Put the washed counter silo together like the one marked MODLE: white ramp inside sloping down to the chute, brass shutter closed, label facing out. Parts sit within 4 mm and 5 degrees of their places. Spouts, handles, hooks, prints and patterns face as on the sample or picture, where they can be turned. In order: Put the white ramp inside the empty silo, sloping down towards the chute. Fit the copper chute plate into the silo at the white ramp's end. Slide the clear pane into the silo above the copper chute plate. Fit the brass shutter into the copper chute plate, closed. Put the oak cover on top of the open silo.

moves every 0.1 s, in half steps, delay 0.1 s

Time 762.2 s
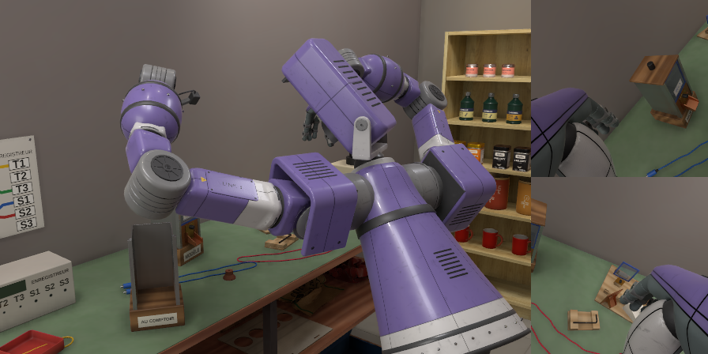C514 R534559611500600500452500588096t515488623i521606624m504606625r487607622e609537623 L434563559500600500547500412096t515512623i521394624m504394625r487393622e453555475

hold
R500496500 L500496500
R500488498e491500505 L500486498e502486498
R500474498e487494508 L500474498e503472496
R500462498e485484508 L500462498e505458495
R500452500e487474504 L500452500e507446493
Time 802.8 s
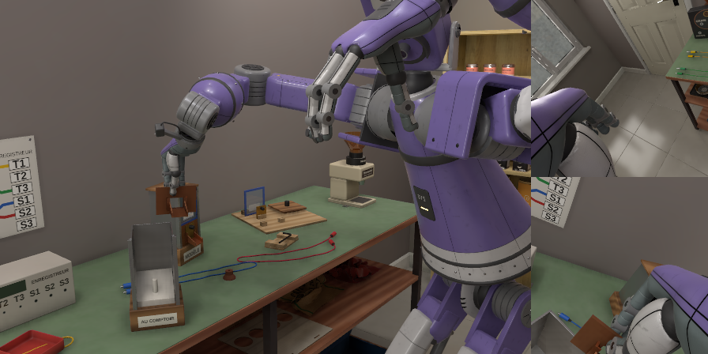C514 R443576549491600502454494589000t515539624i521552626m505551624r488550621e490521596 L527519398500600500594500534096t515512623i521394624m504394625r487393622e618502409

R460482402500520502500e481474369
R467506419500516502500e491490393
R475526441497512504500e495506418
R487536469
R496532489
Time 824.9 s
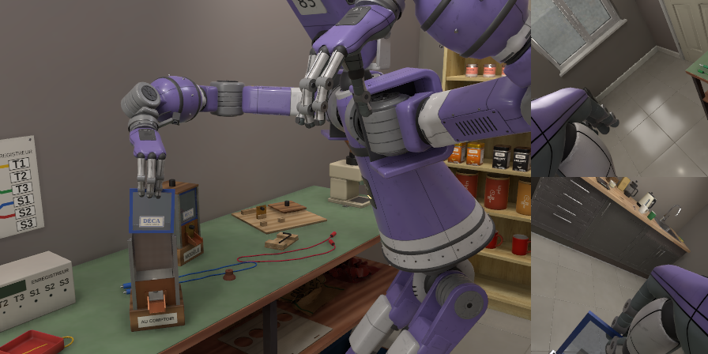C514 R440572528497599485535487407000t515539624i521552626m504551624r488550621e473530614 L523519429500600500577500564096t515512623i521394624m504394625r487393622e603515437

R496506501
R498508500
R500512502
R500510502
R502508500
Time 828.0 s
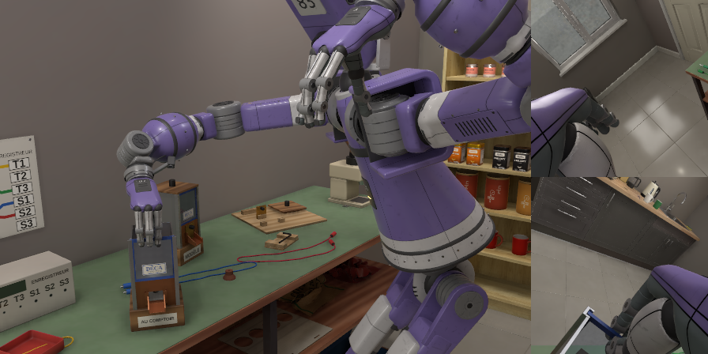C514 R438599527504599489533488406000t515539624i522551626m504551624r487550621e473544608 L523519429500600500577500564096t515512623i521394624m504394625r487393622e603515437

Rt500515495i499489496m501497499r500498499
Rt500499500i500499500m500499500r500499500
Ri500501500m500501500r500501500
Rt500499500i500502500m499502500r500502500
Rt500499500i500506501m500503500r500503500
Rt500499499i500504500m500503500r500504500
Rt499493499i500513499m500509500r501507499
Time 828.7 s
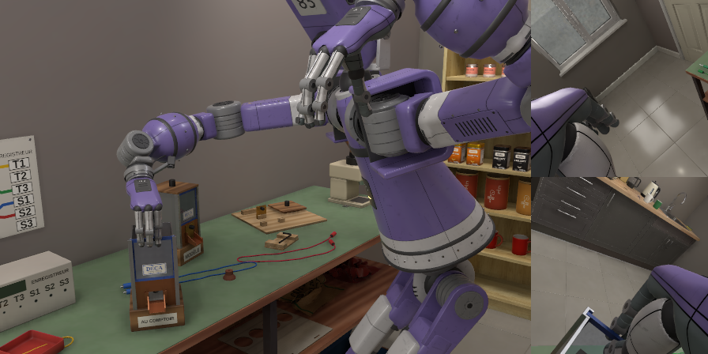C514 R438599527504599489533488406002t516535625i522552626m504553624r487552621e473544608 L523519429500600500577500564096t515512623i521394624m504394625r487393622e603515437

Rt499489499i500517498m500512501r501511500
Rt499492500i499515498
Rt500497500i500506499r500509501
Ri500499500
Rt500501500
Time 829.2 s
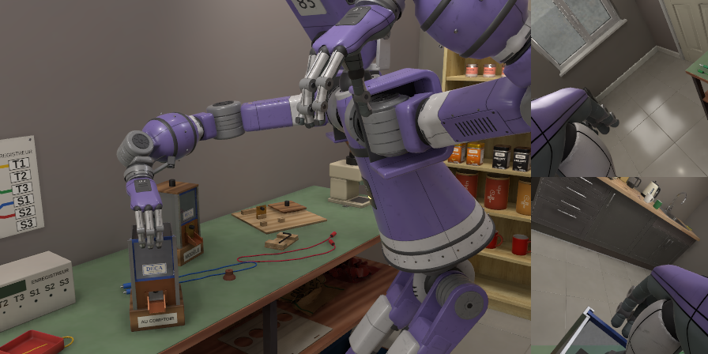C514 R438599527504599489533488406026t515526624i521569625m504566625r488564621e473544608 L523519429500600500577500564096t515512623i521394624m504394625r487393622e603515437

hold
hold
R500492500
R500476500
R500458502
R500448502
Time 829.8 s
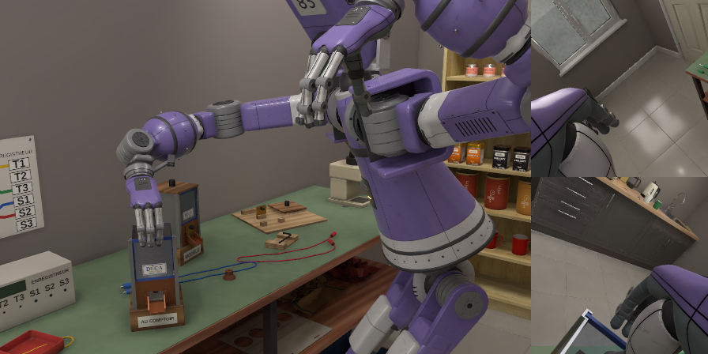C514 R438597527505599489533488406024t515527624i521566625m504566625r488567622e473543609 L523519429500600500577500564096t515512623i521394624m504394625r487393622e603515437

R500454500
R500466500
R500478500
R500490500
Re498492498
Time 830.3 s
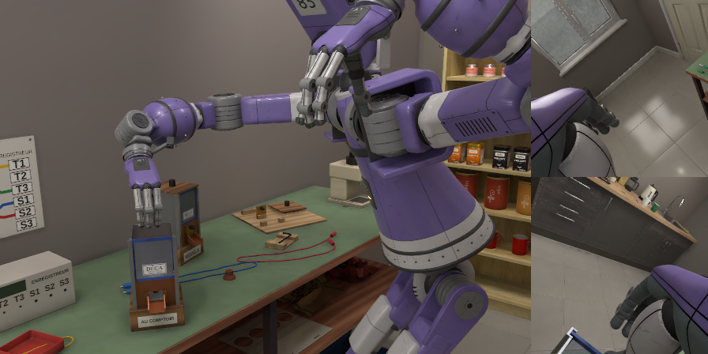C514 R438587528504599489533488406024t515527624i521566625m504566625r488567622e472539610 L523519429500600500577500564096t515512623i521394624m504394625r487393622e603515437

hold
hold
hold
Rt500499500i500502501
Rt500491502i499512503m501492494r500495497
Rt500477502i497522502m501479476r501481485
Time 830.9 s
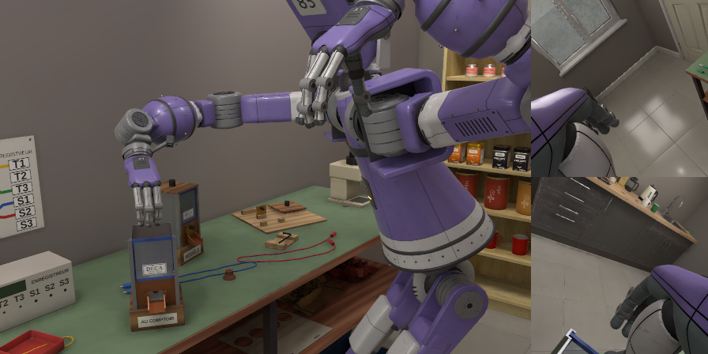C514 R438587528505599489533488406025t515527624i521567625m504566625r488567622e472538610 L523519429500600500577500564096t515512623i521394624m504394625r487393622e603515437

Rt500470501i495532499m502478460r502472464
Rt500471497i495527496m501489464r502480454
Ri498516496m500498475r501494466
Rt500491498i498505498m501499490r500502482
Rt500496499i499504499m500500494r500501492
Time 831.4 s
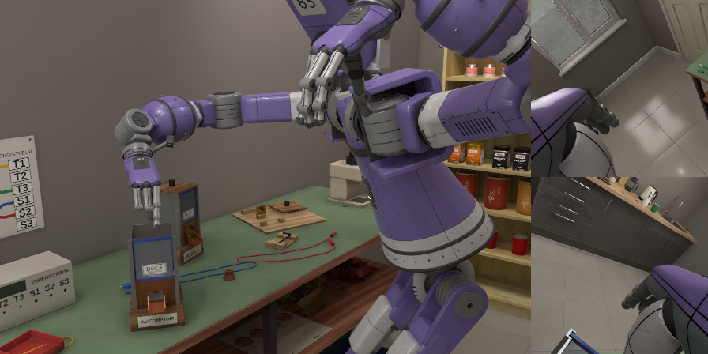C514 R438587528505599489533488406066t515491624i516602625m506544580r490539574e472538610 L523519429500600500577500564096t515512623i521394624m504394625r487393622e603515437

hold
Rm500501498
R502502512500502500500t500506501i500493501
R509502534502506502500t500511502i500487502
R518502562505512505500t500512501i500484501
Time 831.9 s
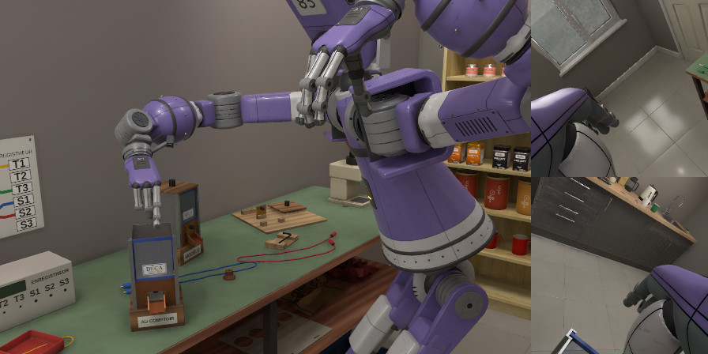C514 R438587528504599489532488406070t515489623i515603624m506544574r490540566e472538610 L523519428500600500577500564096t515512623i521394624m504394625r487393622e603515437

R528504586507516507500t500513500i500487500e532480601
R534506603509520508500t500510500i500489500e544476611
R536506609509520508500t500511500i500488500e553478608
R534504611509520508500t500512500i500488500e564482604
R535508609509520508500t500510500i500488500e569488595
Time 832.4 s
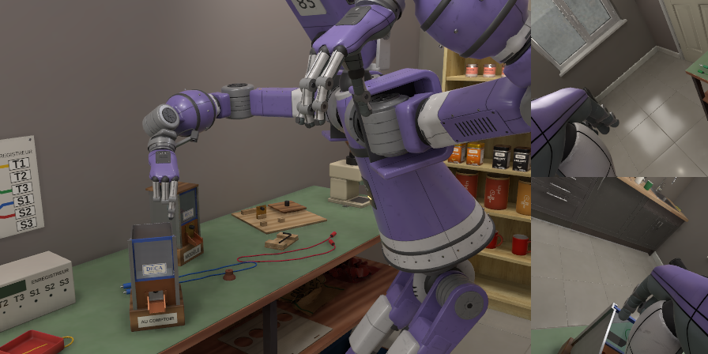C514 R444588550497600495519496402040t515508625i515581626m506544574r490540566e482533635 L523519429500600500577500564096t515512623i521394624m504394625r487393622e603515437

R535504609509520508500t500509500i500495500e575488587
R535508607511520508500t500509500i500495500
R535506609511522508500t500501499i500495499
R533504607509520508500t501510498i501485497m500500498r500500498
R533506609509520508500t500503500i500499500m500500501r501500500
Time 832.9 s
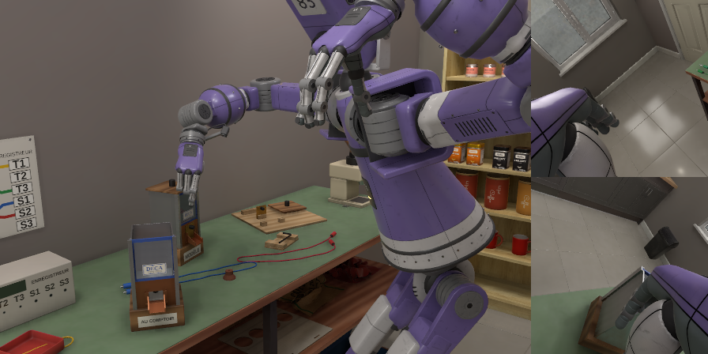C514 R453590579489599505500505400020t515522624i515569625m506544574r490540566e502532657 L523519429500600500577500564096t515512623i521394624m504394625r487393622e603515437

R535508609511520508500t501508499i501495499m500500499r500500499
R535510609511522506500t500499501i499507501m500500501r500500501
R533510607511520506500
R531512607511520506500
R533516607511520506500
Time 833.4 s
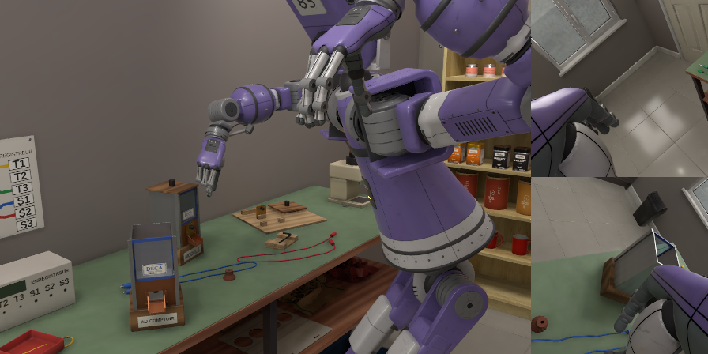C514 R462592608484597516481512403014t515526624i515567625m506544574r490540566e528534670 L523519429500600500577500564096t515512623i521394624m504394625r487393622e603515437

R531518605512522504500e592510509
R533520607512522504500e588512509
R533522607512520504500e581512503
R531524607513520504500e573510498
R529528604514520502500
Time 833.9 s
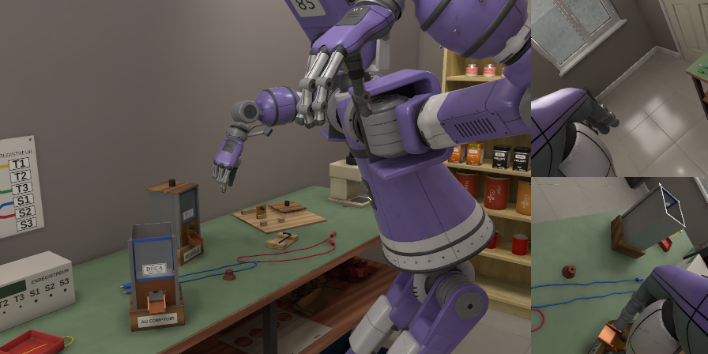C514 R471596636484595528462520410016t515525624i515569625m506544574r490540566e552537673 L523519429500600500577500564096t515512623i521394624m504394625r487393622e602515437

R531530605514522500500
R531530605514522500500
R531528605514522502500e544504491
R531530607514522502500e540508490
R529528604512520502500
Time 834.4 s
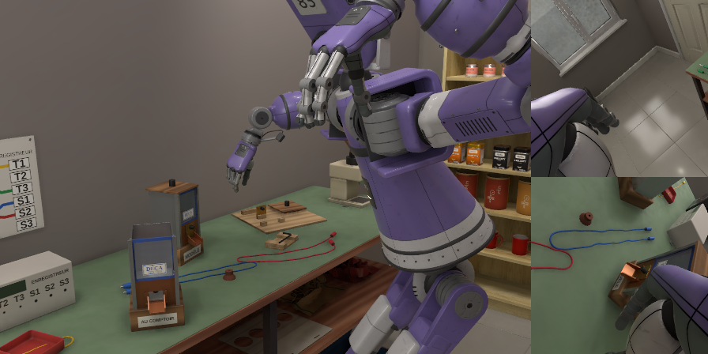C514 R479604664489590542445529421016t515525624i515569625m506544574r490540566e566537671 L523519429500600500577500564096t515512623i521394624m504394625r487393622e603515437

R531528605512520500500
R529528604514520502500
R531532607514522502500e509506497
R531530607514522502500e509510497
R530534602514520502500e496508501
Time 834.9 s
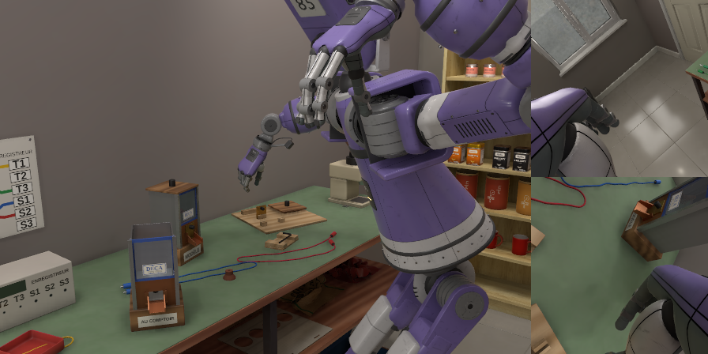C514 R487611691496585552432536436016t515525624i515569625m506544574r490540566e572538669 L523519429500600500577500564096t515512623i521394624m504394625r487393622e602516437

R527542592512518500500e487506504
R521550570510514500500e481510505
R512560549508510501500
R508560528
R502546511
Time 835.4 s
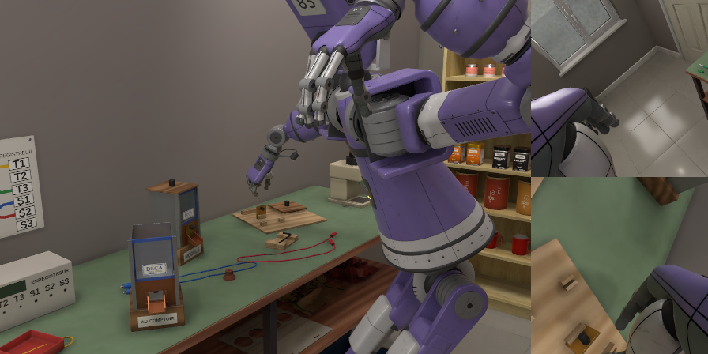C514 R494623713504580560423541451016t515525624i515569625m506544574r490540566e568540670 L523519429500600500577500564096t515512623i521394624m504394625r487393622e603515437

R500530502
hold
hold
hold
R500500500500502500500
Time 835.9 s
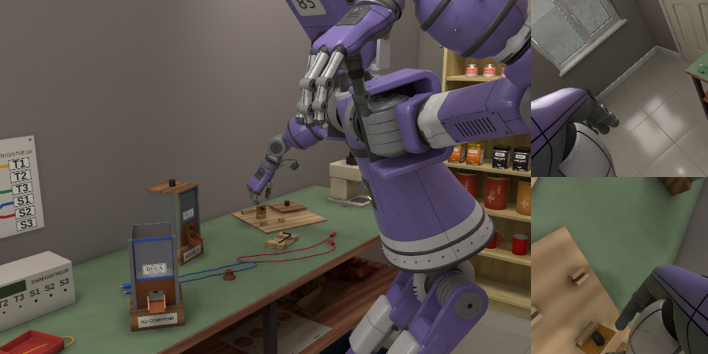C514 R494630714504579561423541451016t515525624i515569625m506544574r490540566e565541671 L523519429500600500577500564096t515512623i521394624m504394625r487393622e603515437

hold
R500500500500500500500
R502506500t500506500i500496500
R503520505
R501530506t500506500
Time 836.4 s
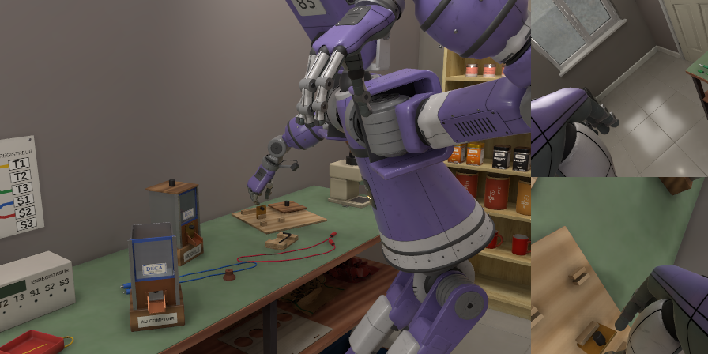C514 R494630715504579561422541452013t515528625i515567625m506543574r490540566e565541671 L523519429500600500577500564096t515512623i521394624m504394625r487393622e603515437

R501536506t500505500i500496500
R501532504t500504500i500496500
R502524502t499504500i500496500
R500514502t499505500i500496500
R500506500t500505500i501496500
